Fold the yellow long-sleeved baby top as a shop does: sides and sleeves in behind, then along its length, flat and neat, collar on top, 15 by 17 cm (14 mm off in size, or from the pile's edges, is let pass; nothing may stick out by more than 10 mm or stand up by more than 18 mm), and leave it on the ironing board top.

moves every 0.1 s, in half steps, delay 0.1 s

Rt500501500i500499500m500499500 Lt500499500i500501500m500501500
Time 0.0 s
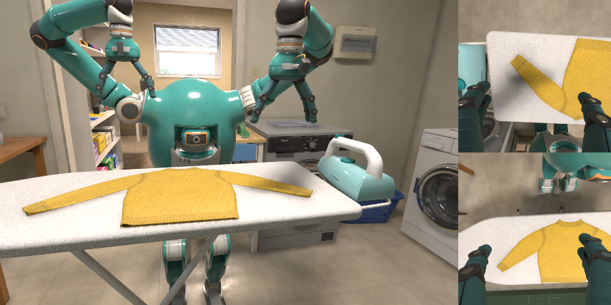C516 R423512441500600499597500522126t500425646i512574647m488574647e355472468 L532523408501600500403501477126t500575645i512426647m488426647e567477472

R499500496500496500500t500509500i500491500m500491500 Lt500491500i500509500m500509500
R496502491502490499500t500512500i500488500m500488500 L502504499501502502500t500488500i500512500m500512500
R495504487502484499500t500511499i500489499m500489499 L502506499501504502500t500489500i500511500m500511500
R494504485501482502500t500508499i500490499m500490499 L504506499498504501500t500492500i500511500m500511500
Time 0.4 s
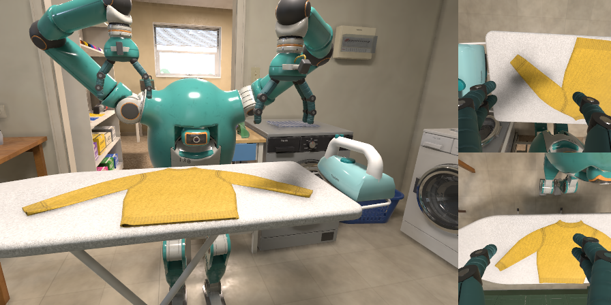C516 R422512440501600500596500527111t500435646i512563647m488563647e355472468 L532524408500600501402500478111t500565646i512437647m488437647e567478472

R494502485500480500500t500506500i500489500m500489500 L503504501498504501500t500494500i500511500m500511500
R494502485500480500500t500506500i500488500m500488500 L503506501500504500500t500494500i500511500m500511500
R494504483500478500500t500506500i500488500m500488500 L502508499500504500500t500494500i500511500m500511500
R495506481500478500500t500507500i500488500m500488500 L502508499500506500500t500493500i500511500m500511500
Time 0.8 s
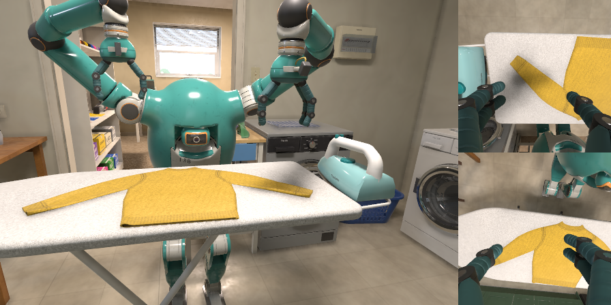C516 R421513437500600500592500539092t500443646i512551647m488551647e354473466 L532525408500600500402500481092t500557646i512448647m488448647e568478472

R494506479500476500500t500508500i500488500m500488500 L504506499t500492500i500511500m500511500
R492506479500476500500t500509500i500488500m500488500 L504506500500504500500t500492500i500512500m500512500
R491506482500474500500t500509500i500488500m500488500 L504506500500506500500t500491500i500512500m500512500
R492504479500474500500t500509500i500488500m500488500 L502508499500506500500t500491500i500512500m500512500
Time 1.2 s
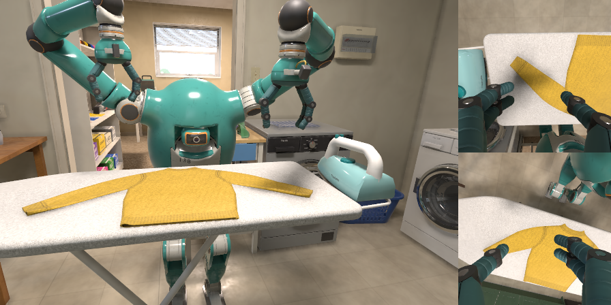C516 R420514433500600501584500555068t500452646i512537647m488537647e354474464 L533526408500600500401500484070t500549646i512461647m488461647e569479472

R492506479500472500500t500509500i500495500m500495500 L502508499500504500500t500491500i500505500m500505500
R492506479500472500500t500512500i500495500m500495500 L504508500500506500500t500489500i500506500m500506500
R491506478499472498500t500512500 L504508500500506500500t500488500
R491508478499470498500t500501500i500498500m500498500 L504510500500506500500t500498499i500502499m500502499
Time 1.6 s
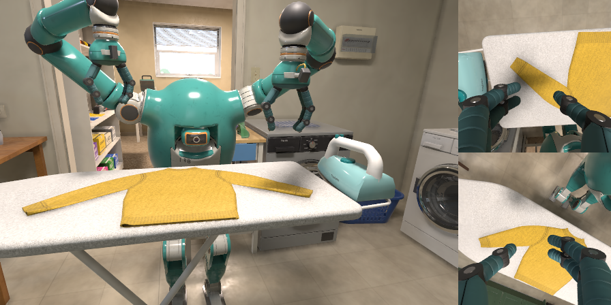C516 R418515428500600501569500573044t500466646i512527647m488527647e354475463 L534528408500600500401500489046t500535646i512472647m488472647e570480472

R491508478500470500500t500507498i500492498m500492498 L504510499500506500500t500492498i500508498m500508498
R491508478498470501500t500505500i500499500m500499500 L504508499500506500500t500495500i500501500m500501500
R491508478498468501500t500508498i500496499m500496499 L504508499500506500500t500491498i500505499m500505499
R491508476500468500500t500514496i500492498m500492498 L504510500500506500500t500484495i500511497m500511497
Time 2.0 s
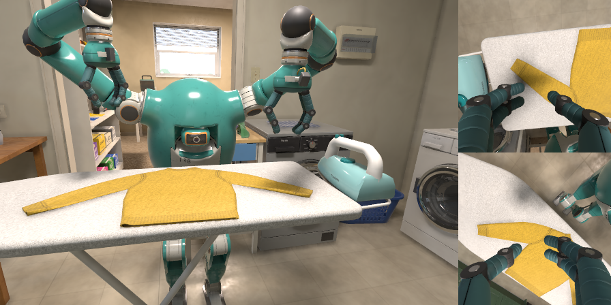C516 R416517424500600500553500585032t500472645i512522646m488522646e354477461 L534530407500600500400500493034t500528645i512477646m488477646e571481472

R491510476500468500500t500500501i500503501m500503501e499512485 L504510500500506500500t500500501i500498501m500498501
R491510478500466500500 L504510500500506500500t500505502
R491510476500466500500 L504510499500506500500
R491510476500466500500 L504510500500506500500i500497500m500497500
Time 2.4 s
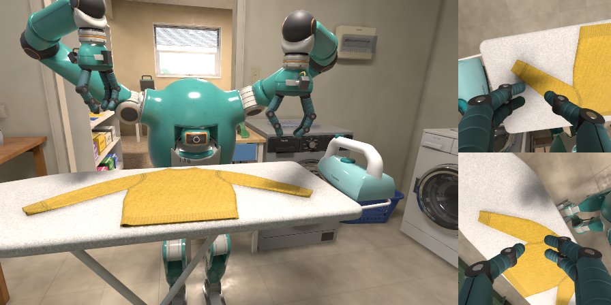C516 R414519418500600500527500596031t500476645i512523647m488523647e353479459 L535532407500600500400500498030t500524645i512477647m488477647e572482472

R489510478500464500500i500501500m500501500 L504510500500508500500
R489510478499464498500 L504510500500508500500
R491512476499464498500 L506510498500506500500
R491512476500464500500 L506510498500506500500
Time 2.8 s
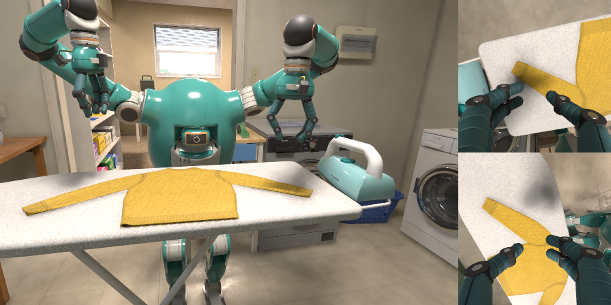C516 R412521413500600501505499600033t500474646i512525647m488525647e353480457 L536534407500600500400500503033t500526645i512475646m488475646e573483472

R491512478498464501500 L504512500500506500500
R491512478498464501500 L504512500500508500500
R489512478500464500500 L504510500500508500500
R489512478500464500500 L504510499500508500500
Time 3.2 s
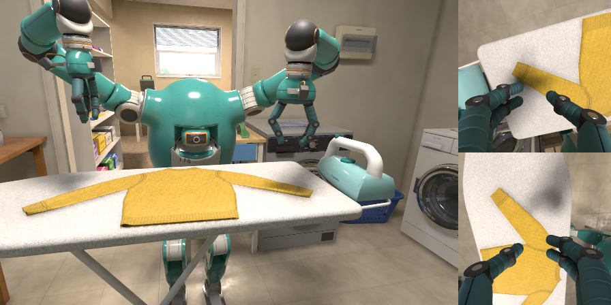C516 R410524408500600500478500597033t500474646i512525647m488525647e354481456 L537537407500600500400500508033t500526645i512475646m488475646e574485472

R489512478500462500500 L504512499500508500500
R490512480499462498500 L504512500500506500500
R490512480499462498500 L506510500500506500500
R490512480500464500500 L506510500500508500500
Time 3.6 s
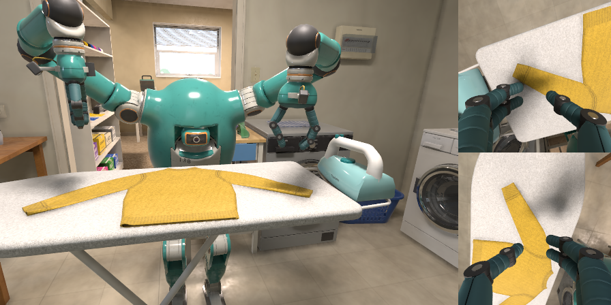C516 R407527403500600500449500586033t500474646i512525647m488525647e354482454 L538539407500600500401500514033t500526645i512475646m488475646e574486473

R490514480500464500500 L504510500500508500500
R492514479500462500500e500512489 L504510500500506500500
R490514480500462500500 L504510499500506500500
R490514480500464500500 L504512499500508500500e501498502
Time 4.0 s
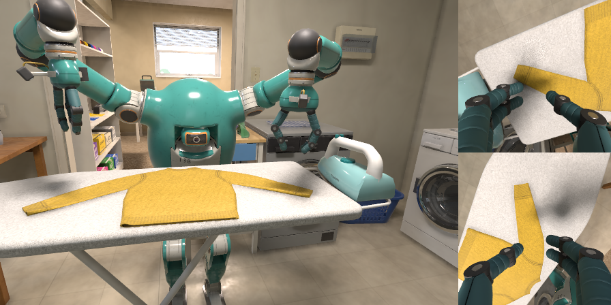C516 R406529399500600501429500571033t500474646i512525647m488525647e354484452 L539541407500600500402500519033t500526645i512475646m488475646e575487473

R491514482499464498500 L504512500500508500500
R492516484498464501500 L506510500500506500500
R491516482498464501500 L506510500500506500500
R491516482500464500500 L504510499500508500500
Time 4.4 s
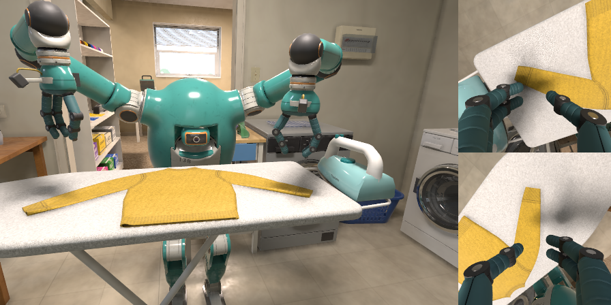C516 R403533395500600500411500546033t500474646i512525647m488525647e354485451 L541544407500600501403500524033t500526645i512475646m488475646e576487473

R491516482500464500500 L504512499500508500500
R492516484500464500500 L504510499500506500500
R492516484499466498500 L504510500498506501500
R492516484499466498500 L504510500497508499500
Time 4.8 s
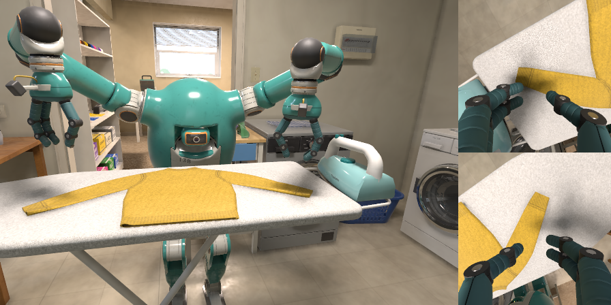C516 R401536391500600500402500521033t500474646i512525647m488525647e355486449 L541546407500600500404500529033t500526645i512475646m488475646e576488473

R492516486500466500500 L504510500500506500500
R492516486500466500500 L504510500500506500500
R492516486500468500500 L504510500500506500500
R492516486500468500500 L504508499500506500500
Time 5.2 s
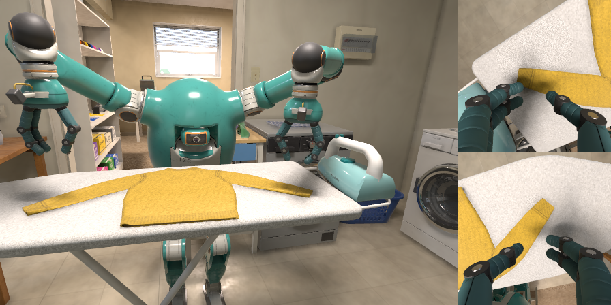C516 R400540388500600500400500496033t500474646i512525647m488525647e355487448 L542548407500600500406500534033t500526645i512475646m488475646e577489473

R492516486500470500500 L504508499500506500500
R493516488500470500500e499512492 L504510499500506500500
R495516487499470498500 L504510500500506500500
R493516488499470498500 L504508500500506500500
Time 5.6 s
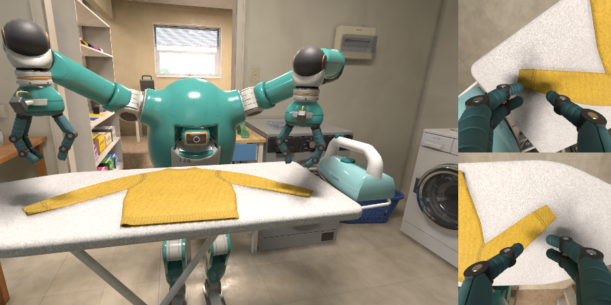C516 R398543385500600501403500476033t500474646i512525647m488525647e356488447 L543550407500600500408500538033t500526645i512475646m488475646e578490473

R494514490498472501500 L504508500500506500500
R494514490498474501500 L504508500500506500500
R494514490500474500500 L504508500500504500500
R494514490500474500500 L502508499500504500500
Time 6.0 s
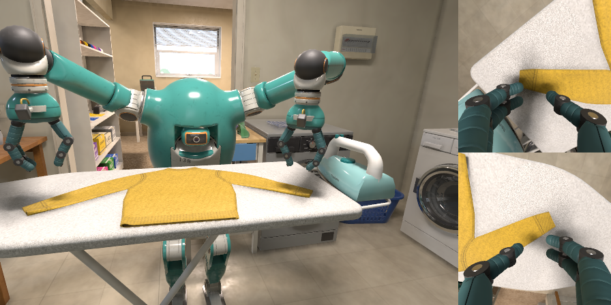C516 R397546383500600500411500454033t500474646i512525647m488525647e356490446 L544552407500600500409500542033t500526645i512475646m488475646e579491473

R495514491500476500500 L502508499500504500500
R495514493500476500500 L502506499500506500500
R495512493500478500500 L504506499
R495512491500478500500 L504506499500504500500
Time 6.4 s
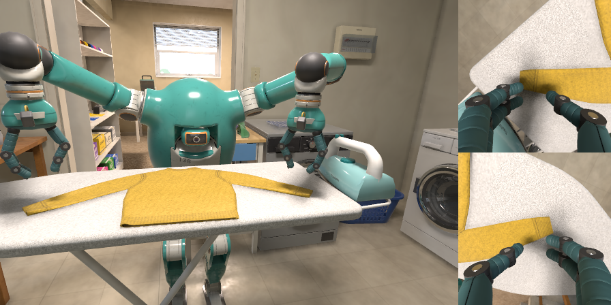C516 R396549381500600500422500438033t500474646i512525647m488525647e356491445 L545553407500600500411500546033t500526645i512475646m488475646e579492473

R495512491500480500500 L503506501500504500500
R497512493500480500500 L503506501500504500500
R498510494500482500500 L502506499500504500500
R496510495500484500500 L502506499
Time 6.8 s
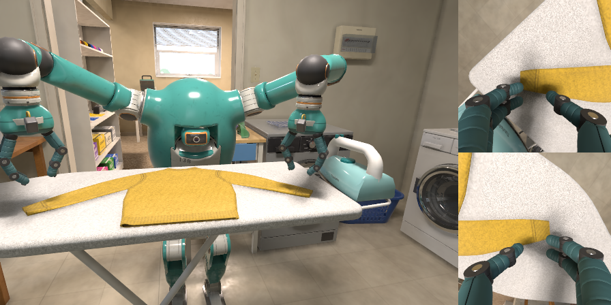C516 R395552379500600500432500427033t500474646i512525647m488525647e357491444 L545555407500600500412500548033t500526645i512475646m488475646e579493473

R497506497499488498500 L502502499500502500500
hold
R500500500 L500500500
hold
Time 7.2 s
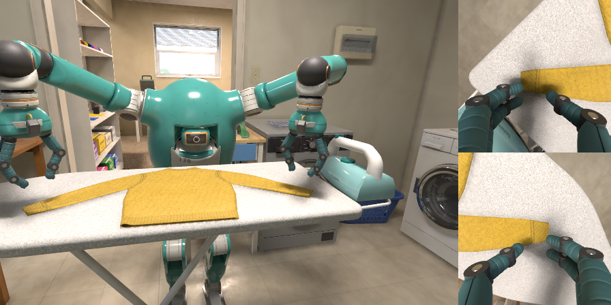C516 R394553379500600500437500422033t500474646i512525647m488525647e357492444 L546555407500600500413500549033t500526645i512475646m488475646e580493473

hold
L500506500
L500514500
L500522500
L498526501
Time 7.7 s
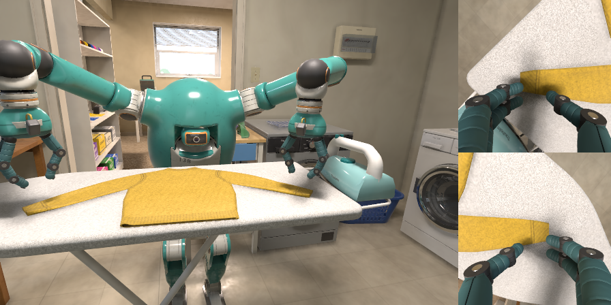C516 R394553379500600500437500422033t500474646i512525647m488525647e357492444 L546557407500600500413500549033t500526645i512475646m488475646e580494473

L498528501
L500528500
L500528500
L500526500
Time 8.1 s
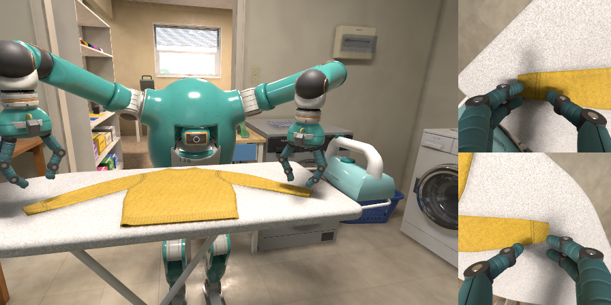C516 R394553379500600500437500422033t500474646i512525647m488525647e357492444 L545563407500600500413500549033t500526645i512475646m488475646e580496473

L500520500e497498497
L500516500e497498497
L498512501
L500512500
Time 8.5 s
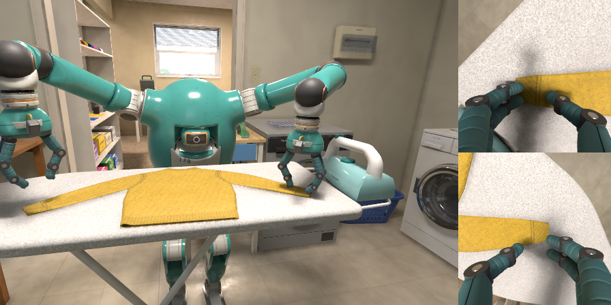C516 R394553379500600500437500422033t500474646i512525647m488525647e357492444 L545568407500600500413500549033t500526645i512475646m488475646e580497472

L502508499
L500506500
L500508500
Lm500499501
Li500499501
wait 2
L500506500t500496501i500504501m500504501
L500504500t500496500
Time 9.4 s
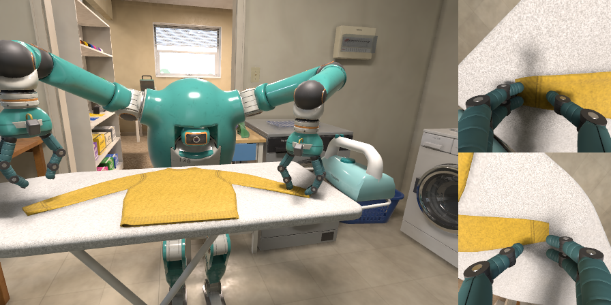C516 R394553379500600500437500422033t500474646i512525647m488525647e357492444 L545569407500600500413500549033t500526645i512476646m488476646e580497472

Lt500495500i500505500m500505500
Lt500494500i500507500m500506500
Lm500506500
Lt500494500i500506500m500506500
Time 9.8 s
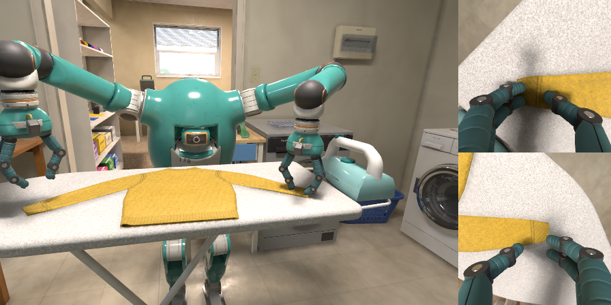C516 R394553379500600500437500422033t500474646i512525647m488525647e357492444 L546569407500600500413500549025t500521646i512480647m488479647e580497472

Lt500494499i500507499m500506499
Lt500494499i500507499m500506499
Lt500494500i500506500m500506500
Li500506500
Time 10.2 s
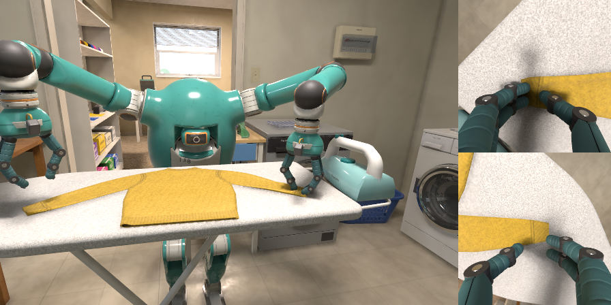C516 R394553379500600500437500422033t500474646i512525647m488525647e357492444 L546569407500600500413500549012t500515645i512486647m488485646e580497472

Lt500495500i500506500m500505500
Lt500494500i500506500m500506500
Lt500494500i500506500m500506500
Lt500494499i500507499m500506499
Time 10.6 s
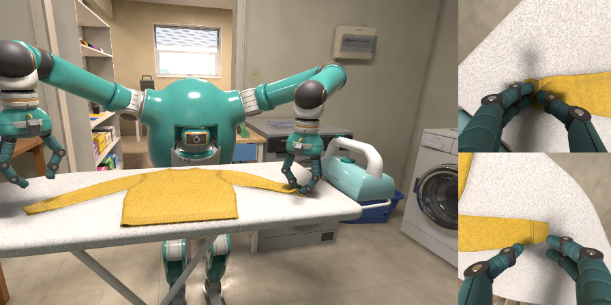C516 R394553379500600500437500422033t500474646i512525647m488525647e357492444 L545569407500600500413500549003t500510646i512491647m488489647e580497472

Lt500493499i500507499m500506499
Li500503499m500506500
Lt500498499
Lt500496498i500504498m500503498
L498506501t500486494i500512495m500511495
L496500501t500477487i500519491m500518491
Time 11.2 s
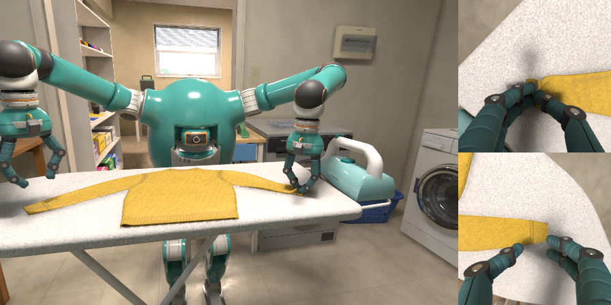C516 R394553379500600500437500422033t500474646i512525647m488525647e357492444 L545568407500600500413500549000t500507647i512493648m488493648e580497472

L492494501t500471481i500525486m500523487
L489486500500498500500
L487480501i500524487
L485478501500496500500m500522488
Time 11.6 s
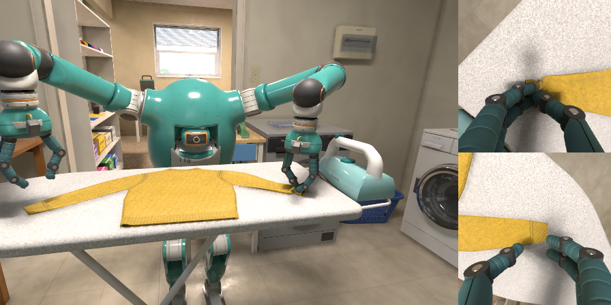C516 R394553379500600500437500422033t500474646i512525647m488525647e357492444 L544567407500600500413500549000t500504646i512494647m488494647e580497472

L483478500500496500500
L480476499500494500500
L480474499500494500500
L478472500502492499500
